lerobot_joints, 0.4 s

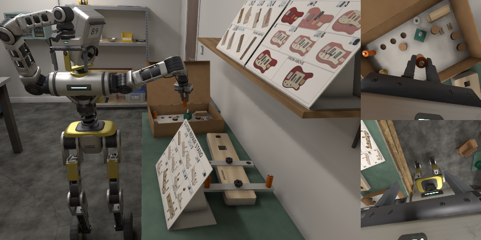R joints 157 6 -104 77 -25 102 -111, 278 22 512, 0 0 -100, 0 -100 0, 110. L joints 138 54 63 110 -102 -52 -27, -162 590 196, -26 18 -95, 59 81 -1, 24. Torso joints 477. Base. Camera 1402 325 783, -90 14 -42, 13 99 4
{"right_j1.pos": 156.6, "right_j2.pos": 6.3, "right_j3.pos": -103.7, "right_j4.pos": 76.7, "right_j5.pos": -24.8, "right_j6.pos": 102.2, "right_j7.pos": -110.5, "right_grip.pos": 100, "left_j1.pos": 137.6, "left_j2.pos": 54.3, "left_j3.pos": 63.5, "left_j4.pos": 110.3, "left_j5.pos": -102.0, "left_j6.pos": -51.5, "left_j7.pos": -27.2, "left_grip.pos": 21, "t1.pos": 476.6, "forward.pos": 0.0, "left.pos": 0.0, "turn_left.pos": 0.0}

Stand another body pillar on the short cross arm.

{"right_j1.pos": 156.6, "right_j2.pos": 6.3, "right_j3.pos": -103.7, "right_j4.pos": 76.8, "right_j5.pos": -24.8, "right_j6.pos": 102.2, "right_j7.pos": -110.5, "right_grip.pos": 100, "left_j1.pos": 135.4, "left_j2.pos": 51.6, "left_j3.pos": 67.1, "left_j4.pos": 98.9, "left_j5.pos": -107.3, "left_j6.pos": -55.7, "left_j7.pos": -24.7, "left_grip.pos": 0, "t1.pos": 476.6, "forward.pos": 0.1, "left.pos": 0.0, "turn_left.pos": 0.0}
